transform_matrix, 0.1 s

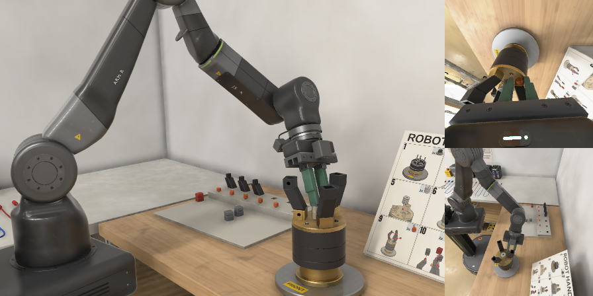R 448 -379 160, -23 -39 -89, 97 -18 -17, 23. Base. Camera -393 -896 466, 72 67 -19, 67 -74 -4
matrix: 0.093 0.968 -0.232 0.448 0.904 -0.179 -0.388 -0.379 -0.417 -0.174 -0.892 0.160; gripper: 0.023
base: 0.000 0.000 0.000

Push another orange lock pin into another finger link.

matrix: 0.104 0.968 -0.227 0.457 0.916 -0.183 -0.358 -0.361 -0.388 -0.171 -0.906 0.174
